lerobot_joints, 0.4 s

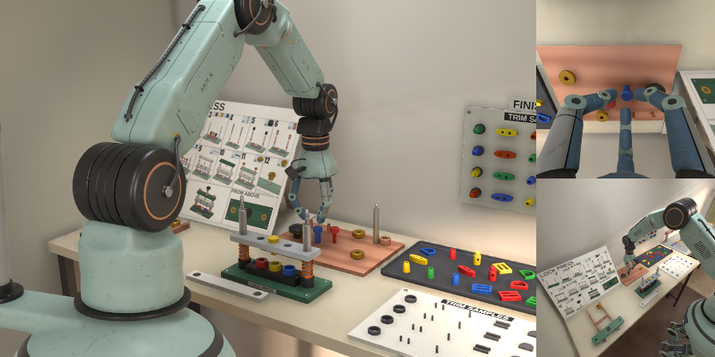R joints 11 40 87 2 47 -55, 541 -106 82, -1 0 -100, 74 68 -1, 28, tips 0 -22 146, 19 11 147, -19 11 147. Torso joints 288. Base. Camera -826 -505 610, 89 33 -30, 34 -94 -3
{"j1.pos": 10.9, "j2.pos": 39.6, "j3.pos": 87.0, "j4.pos": 1.9, "j5.pos": 47.0, "j6.pos": -54.6, "grip.pos": 20, "thumb_x.pos": 0.0, "thumb_y.pos": -22.1, "thumb_z.pos": 146.4, "index_x.pos": 18.9, "index_y.pos": 10.8, "index_z.pos": 146.8, "middle_x.pos": -18.9, "middle_y.pos": 10.9, "middle_z.pos": 146.6, "t1.pos": 287.9, "forward.pos": 0.0, "left.pos": 0.0, "turn_left.pos": 0.0}

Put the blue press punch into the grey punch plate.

{"j1.pos": 10.7, "j2.pos": 41.6, "j3.pos": 85.2, "j4.pos": 1.7, "j5.pos": 46.2, "j6.pos": -57.8, "grip.pos": 19, "thumb_x.pos": 0.0, "thumb_y.pos": -22.3, "thumb_z.pos": 146.4, "index_x.pos": 19.1, "index_y.pos": 10.8, "index_z.pos": 146.7, "middle_x.pos": -19.1, "middle_y.pos": 10.9, "middle_z.pos": 146.5, "t1.pos": 288.0, "forward.pos": 0.0, "left.pos": 0.0, "turn_left.pos": 0.0}
